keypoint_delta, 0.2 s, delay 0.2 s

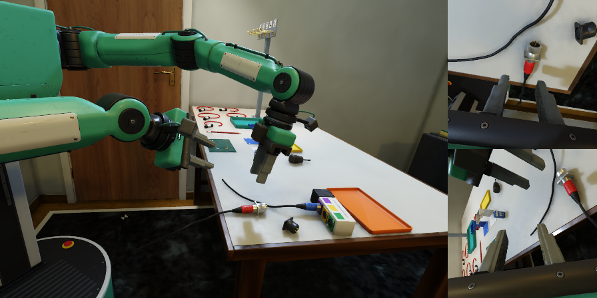R -18 204 503, 67 49 56, 0 76 -65, 40. L 102 247 513, -22 98 -4, 19 0 -98, 36. Camera 347, 3 35 94, 100 -8 0

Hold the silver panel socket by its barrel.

done
